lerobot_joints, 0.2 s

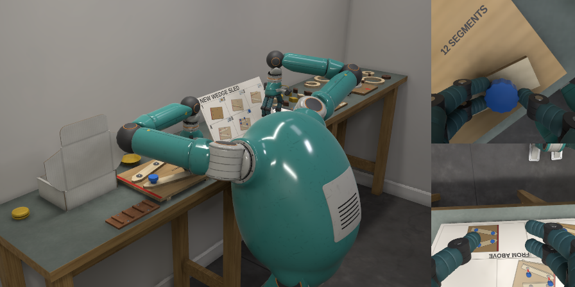R joints 136 119 -99 127 111 -98 -54, 318 -398 167, 0 0 -100, 0 100 0, 49, tips 0 -34 146, 12 32 147, -12 32 147. L joints 104 40 -68 109 -87 94 -46, 404 8 61, 0 0 -100, -73 -68 0, 29, tips 0 24 145, 12 -23 147, -12 -23 146. Torso joints 437. Base. Camera -727 1209 865, 59 -70 -40, -76 -64 0
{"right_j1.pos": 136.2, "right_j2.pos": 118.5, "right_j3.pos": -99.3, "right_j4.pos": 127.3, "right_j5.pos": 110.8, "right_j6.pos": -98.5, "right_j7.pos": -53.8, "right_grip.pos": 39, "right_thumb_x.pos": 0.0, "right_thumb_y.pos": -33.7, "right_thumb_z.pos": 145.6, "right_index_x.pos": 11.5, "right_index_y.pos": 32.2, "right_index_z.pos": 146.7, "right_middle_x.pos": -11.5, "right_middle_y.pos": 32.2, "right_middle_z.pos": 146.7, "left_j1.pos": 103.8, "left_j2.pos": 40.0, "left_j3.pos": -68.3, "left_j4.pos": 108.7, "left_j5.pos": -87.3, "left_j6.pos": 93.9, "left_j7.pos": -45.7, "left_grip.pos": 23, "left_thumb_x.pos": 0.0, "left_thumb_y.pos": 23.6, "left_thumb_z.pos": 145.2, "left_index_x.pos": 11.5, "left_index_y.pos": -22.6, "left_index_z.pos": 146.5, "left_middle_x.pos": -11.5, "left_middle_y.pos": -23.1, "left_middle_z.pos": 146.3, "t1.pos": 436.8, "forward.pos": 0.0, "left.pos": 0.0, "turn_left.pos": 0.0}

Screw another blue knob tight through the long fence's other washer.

{"right_j1.pos": 136.2, "right_j2.pos": 118.5, "right_j3.pos": -99.3, "right_j4.pos": 127.3, "right_j5.pos": 110.9, "right_j6.pos": -98.5, "right_j7.pos": -53.8, "right_grip.pos": 39, "right_thumb_x.pos": 0.0, "right_thumb_y.pos": -33.3, "right_thumb_z.pos": 145.7, "right_index_x.pos": 11.5, "right_index_y.pos": 32.5, "right_index_z.pos": 146.7, "right_middle_x.pos": -11.5, "right_middle_y.pos": 32.5, "right_middle_z.pos": 146.7, "left_j1.pos": 103.2, "left_j2.pos": 39.9, "left_j3.pos": -67.6, "left_j4.pos": 108.9, "left_j5.pos": -87.6, "left_j6.pos": 94.5, "left_j7.pos": -75.6, "left_grip.pos": 12, "left_thumb_x.pos": 0.0, "left_thumb_y.pos": 13.6, "left_thumb_z.pos": 142.2, "left_index_x.pos": 11.5, "left_index_y.pos": -16.0, "left_index_z.pos": 144.8, "left_middle_x.pos": -11.5, "left_middle_y.pos": -16.3, "left_middle_z.pos": 144.4, "t1.pos": 436.7, "forward.pos": 0.0, "left.pos": -0.2, "turn_left.pos": 0.0}
